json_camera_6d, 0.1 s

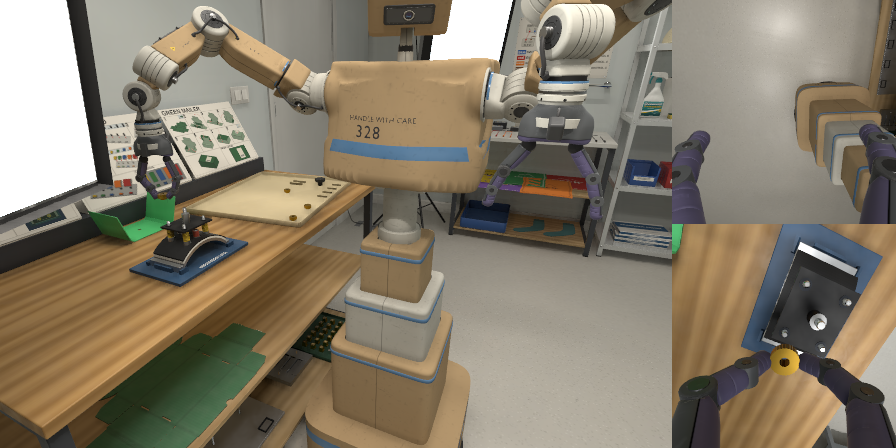R -440 -77 975, 2 92 38, 99 2 -10, 20, tips 0 -18 145, 0 19 146. L 313 -31 590, 2 92 38, -90 -15 41, 126, tips 0 75 146, 0 -74 147. Base. Camera 485, -2 -93 -38
{"right": {"position": [-0.440, -0.077, 0.975], "rotation": [0.103, -0.380, 0.919, 0.994, 0.020, -0.103], "gripper": 0.020, "thumb": [0.000, -0.018, 0.145], "index": [0.000, 0.019, 0.146]}, "left": {"position": [0.313, -0.031, 0.590], "rotation": [-0.438, 0.350, -0.828, -0.899, -0.152, 0.411], "gripper": 0.126, "thumb": [0.000, 0.075, 0.146], "index": [0.000, -0.074, 0.147]}, "base": [0.000, 0.000, 0.000]}

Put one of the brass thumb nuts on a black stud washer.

{"right": {"position": [-0.439, -0.062, 0.980], "rotation": [0.103, -0.379, 0.920, 0.994, 0.020, -0.103], "gripper": 0.005, "thumb": [0.000, -0.007, 0.141], "index": [0.000, 0.002, 0.139]}, "left": {"position": [0.313, -0.031, 0.590], "rotation": [-0.438, 0.350, -0.828, -0.899, -0.152, 0.411], "gripper": 0.126, "thumb": [0.000, 0.075, 0.146], "index": [0.000, -0.074, 0.147]}, "base": [0.000, 0.000, 0.000]}
